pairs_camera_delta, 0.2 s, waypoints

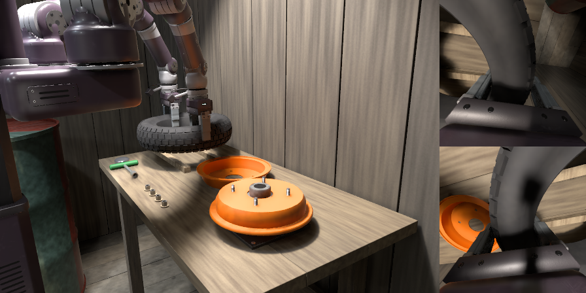R -65 -40 1144, 6 97 24, -46 -19 87, 77. L -197 -100 1381, 3 96 29, -47 -24 85, 78. Base. Camera 380, -4 -96 -27

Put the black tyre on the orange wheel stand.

R: position x=+6 y=-25 z=-26 rotation rx=+0.9 ry=-0.6 rz=+0.4 grip=-10 | L: position x=+7 y=-24 z=-29 rotation rx=-1.0 ry=+0.0 rz=-0.5 grip=-10 | base forward=+0 left=+0 turn_left=+0.0
